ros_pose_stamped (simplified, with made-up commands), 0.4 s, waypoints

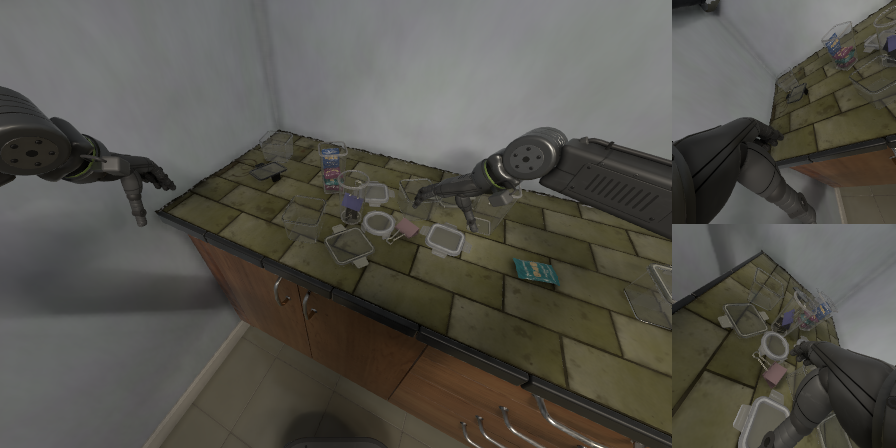R 528 -232 112, -5 -5 -100, 68 73 -7, 81, tips 12 -25 94, 18 104 95, 3 104 96, -10 105 93, -24 101 75. L 486 329 193, 0 0 -100, -100 0 0, 81, tips 13 10 103, 18 -89 104, 3 -90 105, -11 -90 102, -24 -88 86. Base. Head 0 45. Camera 137 3 486, 71 0 -71, 0 -100 0
right_pose: {position: {x: 0.5276, y: -0.2323, z: 0.1118}, orientation: {x: -0.367, y: -0.930, z: 0.034, w: 0.016}}
right_gripper: {position: 0.0806}
right_thumb: {thumb_x: 0.0123, thumb_y: -0.0254, thumb_z: 0.0943}
right_index: {index_x: 0.0182, index_y: 0.1037, index_z: 0.0950}
right_middle: {middle_x: 0.0031, middle_y: 0.1045, middle_z: 0.0964}
right_ring: {ring_x: -0.0104, ring_y: 0.1049, ring_z: 0.0927}
right_little: {little_x: -0.0243, little_y: 0.1006, little_z: 0.0753}
left_pose: {position: {x: 0.4859, y: 0.3289, z: 0.1932}, orientation: {x: 0.708, y: -0.707, z: 0.000, w: 0.002}}
left_gripper: {position: 0.0806}
left_thumb: {thumb_x: 0.0126, thumb_y: 0.0103, thumb_z: 0.1033}
left_index: {index_x: 0.0177, index_y: -0.0890, index_z: 0.1043}
left_middle: {middle_x: 0.0033, middle_y: -0.0895, middle_z: 0.1052}
left_ring: {ring_x: -0.0105, ring_y: -0.0901, ring_z: 0.1021}
left_little: {little_x: -0.0237, little_y: -0.0879, little_z: 0.0857}
base: {forward: 0.0000, left: 0.0000, turn_left: 0.000}
head: {pan: -0.003, tilt: 0.782}

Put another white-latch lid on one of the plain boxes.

right_pose: {position: {x: 0.5270, y: -0.2325, z: 0.1122}, orientation: {x: -0.367, y: -0.930, z: 0.032, w: 0.016}}
right_thumb: {thumb_x: 0.0116, thumb_y: -0.0255, thumb_z: 0.0945}
right_ring: {ring_x: -0.0103, ring_y: 0.1050, ring_z: 0.0927}
right_little: {little_x: -0.0250, little_y: 0.1015, little_z: 0.0742}
left_pose: {position: {x: 0.4851, y: 0.3287, z: 0.1936}, orientation: {x: 0.708, y: -0.707, z: 0.000, w: 0.001}}
base: {forward: 0.0155, left: 0.0556, turn_left: 0.055}
